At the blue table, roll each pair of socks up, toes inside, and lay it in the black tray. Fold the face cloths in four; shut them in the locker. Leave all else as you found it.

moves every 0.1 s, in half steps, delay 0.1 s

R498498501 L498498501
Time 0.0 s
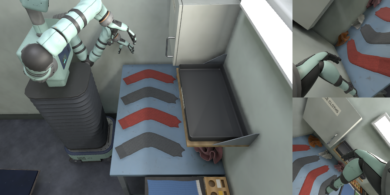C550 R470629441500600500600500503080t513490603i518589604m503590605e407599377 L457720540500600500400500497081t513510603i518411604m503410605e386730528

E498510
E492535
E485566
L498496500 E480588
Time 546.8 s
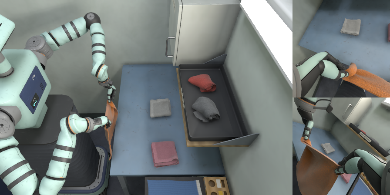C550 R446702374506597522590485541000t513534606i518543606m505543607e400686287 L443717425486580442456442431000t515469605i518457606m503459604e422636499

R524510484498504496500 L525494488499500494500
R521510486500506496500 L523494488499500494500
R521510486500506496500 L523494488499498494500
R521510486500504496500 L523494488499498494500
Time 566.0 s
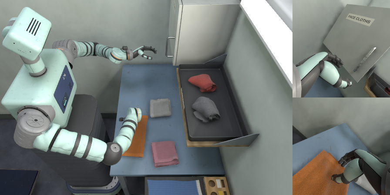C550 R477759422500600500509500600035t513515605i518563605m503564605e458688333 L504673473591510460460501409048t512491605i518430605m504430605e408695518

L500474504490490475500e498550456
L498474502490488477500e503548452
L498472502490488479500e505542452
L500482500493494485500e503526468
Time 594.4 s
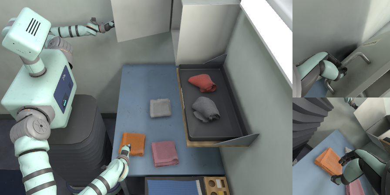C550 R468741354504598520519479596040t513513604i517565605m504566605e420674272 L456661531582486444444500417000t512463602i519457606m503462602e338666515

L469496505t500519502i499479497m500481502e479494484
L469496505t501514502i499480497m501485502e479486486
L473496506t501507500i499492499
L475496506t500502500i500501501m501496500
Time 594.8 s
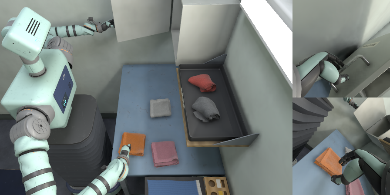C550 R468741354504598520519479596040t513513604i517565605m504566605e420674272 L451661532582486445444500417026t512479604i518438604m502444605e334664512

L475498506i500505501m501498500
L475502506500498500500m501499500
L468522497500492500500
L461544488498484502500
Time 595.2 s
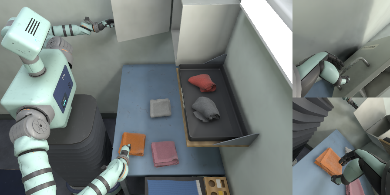C550 R468741354504598520519479596040t513513604i517565605m504566605e420674273 L445662534583486445445500417029t512481604i518439605m504440605e330662509

L457552484498480502500m500501500
L460552482500478502500
L459554484500478502500
L459554484500480502500
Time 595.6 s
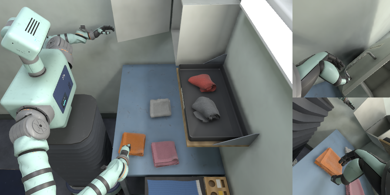C550 R467741354504598520519479596040t513513604i517565605m504566605e420674273 L437673531590487458458499409029t512481604i518440605m504440605e323673496

L461554484500480502500
L467554487500482504500
L493546485507486513500
L522540484516492522500
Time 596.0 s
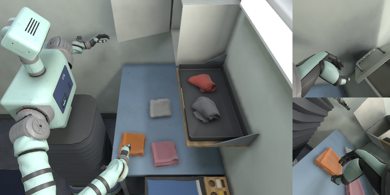C550 R468741354504598520519479596040t513513604i517565605m504566605e420674273 L428685528596488473473498404029t512481604i518440605m504441605e320683479

L534538483520496524500
L536536483520496524500
L536536483522494524500
L536536483522494524500
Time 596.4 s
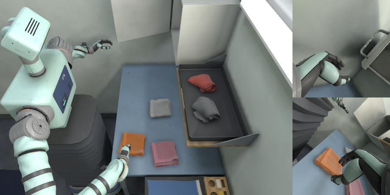C550 R468741354504598520519479596040t513513604i517565605m504566605e420674273 L434695525597507478477507403029t512481604i518440605m504441605e323690477

L536536481520494524500
L536536481520494524500
L536536483520494524500e528532505
L536536483520494524500e528530505
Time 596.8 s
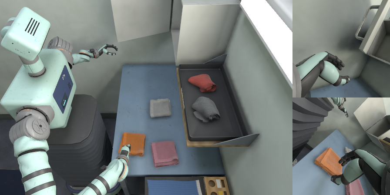C550 R468741354504598520519479596040t513513604i517565605m504566605e420674273 L442705521595528486480519404029t512481604i518440605m504441605e330699475

L536536481520494524500e532534499
L536536481520496526500e537536495
L536538481520496526500e539538494
L536538481520494524500e541536490
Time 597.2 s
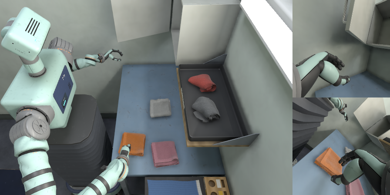C550 R468741354504598520519479596040t513513604i517565605m504566605e420674272 L450714517589546496480530407029t512481604i518440605m504441605e337707475

L536538481518494524500e543534494
L536536481520494524500e542526506
L536538481520494524500e544526504
L536538481520494524500e546526506
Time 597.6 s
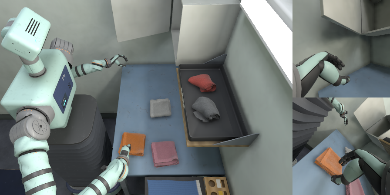C550 R468741354504598520519479596040t513513604i517565605m504566605e420674272 L458724513578562508477540411029t512481604i518440605m504441605e347714474

L536538481520494524500e547524510
L534534483518496522500e546522502
L521520490511498513500e528514497
hold
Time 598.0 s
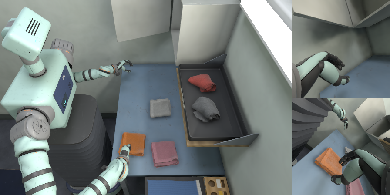C550 R468741354504598520519479596040t513513604i517565605m504566605e420674272 L466733510566572521473549417029t512481604i518440605m504441605e357720474

hold
hold
hold
hold
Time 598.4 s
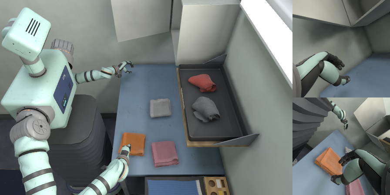C550 R468741354504598520519479596040t513513604i517565605m504566605e420674272 L467734509565573523472550418029t512481604i518440605m504441605e358720474

hold
L498498502
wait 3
L516498483501508512500t500506500i500494500m500493500
L534496463502518526500t500508500i500492500m500492500
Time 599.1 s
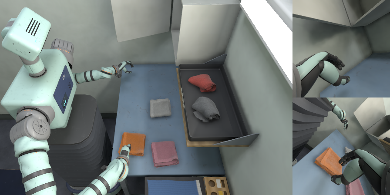C550 R468741354504598520519479596040t513513604i517565605m504566605e420674272 L467734509565573522472550418029t512481604i518440605m504441605e358720474

L540496458503520530500
L540496458503520530500i500497500
L538494457501522528500e558506526
L538494457501522528500e562506522
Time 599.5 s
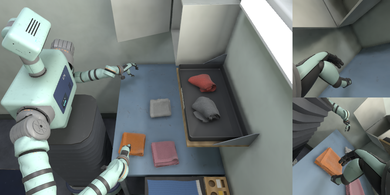C550 R468741354504598520519479596040t513513604i517565605m504566605e420674272 L475734500551585516452544424043t512488604i518433605m504433605e368723480

L538494457503522530500e569508511
L538496455503520530500e574510501
L540496456501520528500
L540494458501520528500
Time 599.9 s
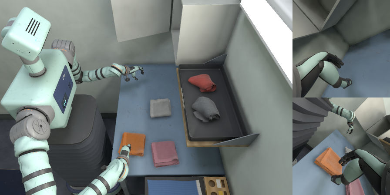C550 R468741354504598520519479596040t513513604i517565605m504566605e420674272 L483734490533594512431532435044t512489604i518433605m504433605e383724482

L538494455501522528500
L538496455501522528500
L538496455503520528500
L538496457503520530500
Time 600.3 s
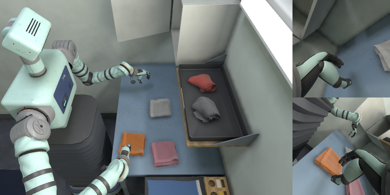C550 R468741354504598520519479596040t513513604i517565605m504566605e420674272 L492734480513599509416516447044t512489604i518433605m504433605e400725478

L538496455501520530500
L540496456501520528500e576478483
L540496456503520528500e577470497
L538496457503522528500e575466495
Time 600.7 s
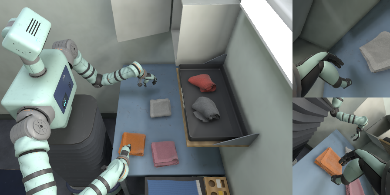C550 R468741354504598520519479596040t513513604i517565605m504566605e420674272 L500734470492599511408496462044t512489604i518433605m504433605e418722472

L538498457501522528500e571464491
L536498457502522526500e564464482
L523502466498526516500e539476494
L508506477495532506500
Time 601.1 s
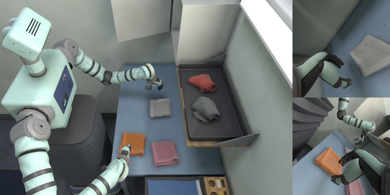C550 R468741354504598520519479596040t513513604i517565605m504566605e420674272 L508734460472595517406476477044t512489604i518433605m504433605e433714469

L502508482494534499500
L502510482492534499500
L504512482492534501500
L506510482494536501500
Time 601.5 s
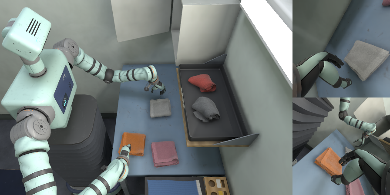C550 R468741354504598520519479596040t513513604i517565605m504566605e420674272 L510736455474594520404473502044t512489604i518433605m504433605e435713472

L504510480494536501500
L504510480492534501500
L504510482492534501500
L502510482494534501500
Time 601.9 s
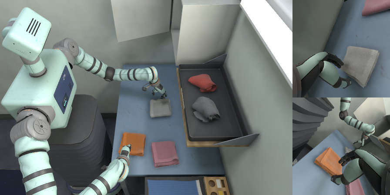C550 R468741354504598520519479596040t513513604i517565605m504566605e420674272 L512739451479595523408473529044t512489604i518433605m504433605e435711475

L502510482494534501500
L504510482494534501500
L504510482494536501500
L504510482494536501500
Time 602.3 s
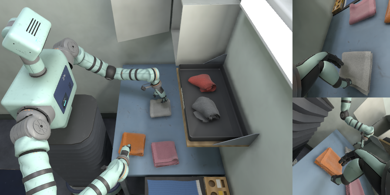C550 R468741354504598520519479596040t513513604i517565605m504566605e420674272 L513742446484596524420473553044t512489604i518433605m504433605e437710476

L504510482494534501500
L504510482492534501500
L504508482492534501500
L502510482494534501500
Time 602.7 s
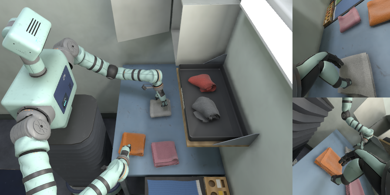C550 R468741354504598520519479596040t513513604i517565605m504566605e420674272 L515745442489597523438475574044t512489604i518433605m504433605e440708476

L502510480494534501500
L504510480494534501500
L504510482494536501500
L504508482494536499500
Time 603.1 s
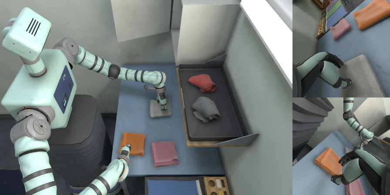C550 R468741354504598520519479596040t513513604i517565605m504566605e420674272 L516748438493598521460478589044t512489604i518433605m504433605e443705473

L504508482494534499500
L503508484496532502500
L501504490498520502500
hold
